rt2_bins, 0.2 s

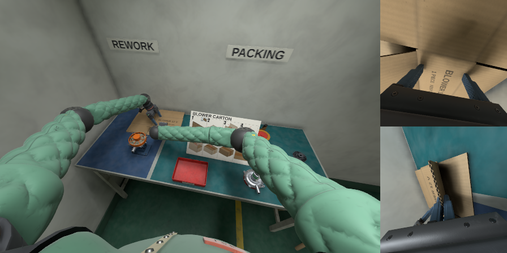R 836 243 54, 76 -8 -65, -64 7 -76, 4. L 957 346 28, -3 -35 -94, 100 -10 0, 94. Base. Head 5 46. Camera 142 11 821, 69 6 -72, 8 -100 0

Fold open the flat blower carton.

0 126 128 125 128 128 129 255 128 128 128 128 128 128 36 128 128 128 128 128
